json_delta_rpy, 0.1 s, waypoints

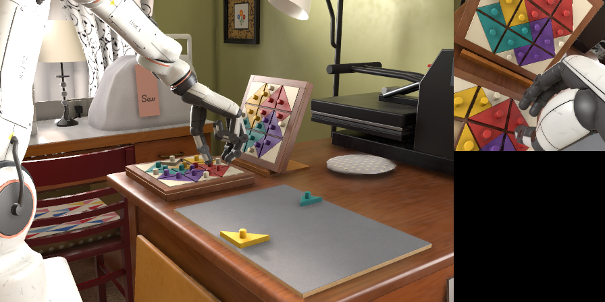R 584 374 70, 3 -1 -100, 99 -13 3, 27, tips 21 42 177, 34 91 178, 9 91 178, -14 57 86, -31 57 78. Camera 89 -664 371, 44 87 -24, 89 -45 0

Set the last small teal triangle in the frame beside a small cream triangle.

{"arm": {"position": {"x": 33.8, "y": -87.2, "z": 19.2}, "rotation": {"roll": 0.3, "pitch": 0.3, "yaw": 16.6}, "grip": 0.21, "thumb": {"thumb_x": 0.1, "thumb_y": -0.9, "thumb_z": 0.0}, "index": {"index_x": 0.0, "index_y": 0.8, "index_z": 0.0}, "middle": {"middle_x": 0.0, "middle_y": 0.8, "middle_z": 0.0}, "ring": {"ring_x": 0.1, "ring_y": -0.2, "ring_z": 7.4}, "little": {"little_x": 0.6, "little_y": -1.8, "little_z": 5.7}}}
